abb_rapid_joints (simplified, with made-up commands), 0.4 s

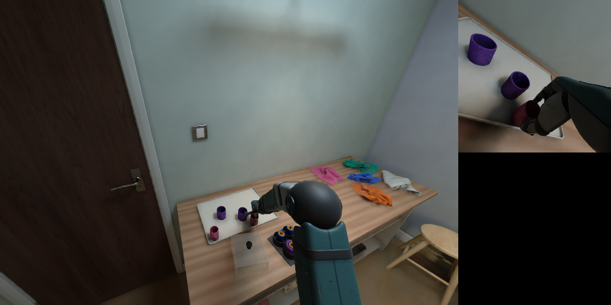R joints -5 32 109 1 0, 638 63 838, 1 0 -100, 100 8 1, 25, tips 15 19 125, 15 74 126, 6 44 74. Torso joints 547. Base. Camera 32 177 1530, 90 4 -44, 4 -100 0
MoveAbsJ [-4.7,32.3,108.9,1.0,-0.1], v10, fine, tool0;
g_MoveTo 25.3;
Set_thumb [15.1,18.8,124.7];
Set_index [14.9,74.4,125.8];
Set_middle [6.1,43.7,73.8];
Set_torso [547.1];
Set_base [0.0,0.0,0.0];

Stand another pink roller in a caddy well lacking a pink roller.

MoveAbsJ [-4.7,31.8,108.9,1.5,-0.1], v10, fine, tool0;
g_MoveTo 9.0;
Set_thumb [16.2,30.2,122.5];
Set_index [16.2,63.5,123.5];
Set_middle [6.1,43.7,70.8];
Set_base [-0.1,0.0,0.0];
